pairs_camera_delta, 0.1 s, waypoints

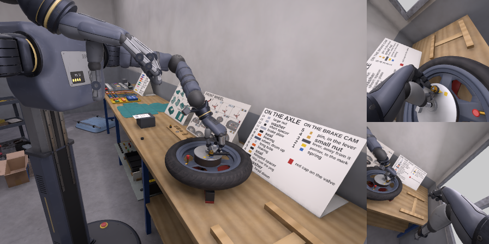R -110 -70 380, 23 89 39, 93 -32 18, 96, tips 15 -11 124, 21 103 125, 4 105 126, -13 105 122, -28 103 103. L 126 114 810, -2 94 34, -81 -21 54, 7, tips 15 -31 124, 16 -62 125, 6 -43 74, -10 -40 66, -21 -39 59. Base. Camera 523, 2 -94 -34

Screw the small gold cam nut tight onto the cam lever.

R: position x=+0 y=+0 z=+0 rotation rx=-0.2 ry=-0.2 rz=-0.2 thumb thumb_x=+0 thumb_y=+0 thumb_z=+0 index index_x=+0 index_y=+2 index_z=+0 middle middle_x=+0 middle_y=+1 middle_z=+0 ring ring_x=+0 ring_y=+1 ring_z=+0 little little_x=+0 little_y=+0 little_z=+0 | L: position x=+1 y=+1 z=+0 rotation rx=+0.0 ry=-0.1 rz=+0.0 grip=+3 thumb thumb_x=+0 thumb_y=+0 thumb_z=+0 index index_x=-1 index_y=-6 index_z=+0 middle middle_x=+0 middle_y=+0 middle_z=+0 ring ring_x=+0 ring_y=+0 ring_z=+0 little little_x=+0 little_y=+0 little_z=+0 | base forward=+0 left=+0 turn_left=+0.0
